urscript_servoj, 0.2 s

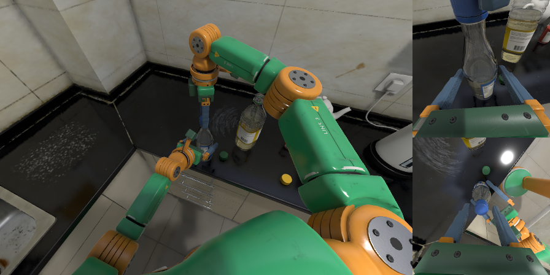R joints 95 25 -84 57 -90 99 138, 462 -167 1037, 0 2 -100, -96 28 0, 51. L joints 31 -9 -48 65 -156 33 -8, 461 -169 908, 54 -68 -50, -78 -62 0, 80. Torso joints 852. Camera 123 -31 1413, 56 -24 -80, -39 -92 0
servoj([1.6646, 0.4439, -1.4597, 0.9934, -1.5671, 1.7261, 2.4138]) # right
rq_move(94) # right
servoj([0.5454, -0.1592, -0.8411, 1.1340, -2.7243, 0.5779, -0.1353]) # left
rq_move(0) # left
set_torso([0.852])

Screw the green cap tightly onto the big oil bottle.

servoj([1.6832, 0.4436, -1.4549, 0.9951, -1.5624, 1.7434, 2.4128]) # right
servoj([0.5220, -0.1295, -0.8361, 1.2102, -2.7359, 0.6172, -0.1221]) # left
